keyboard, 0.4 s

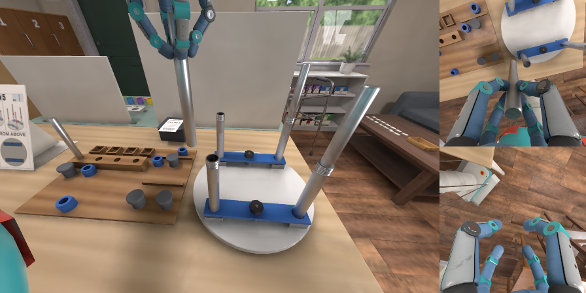R 456 -14 -112, 0 100 0, 85 0 -52, 47, tips 0 -30 123, 29 0 123, 0 30 123, -30 0 123. L -54 9 230, 0 100 2, 90 -1 43, 13, tips 0 15 122, 14 0 123, 0 -11 122, -12 0 122. Base. Head 32 36. Camera 1171, 0 59 81, 100 0 0

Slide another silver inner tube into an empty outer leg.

R> x1 L> d9 r4 s4 x13
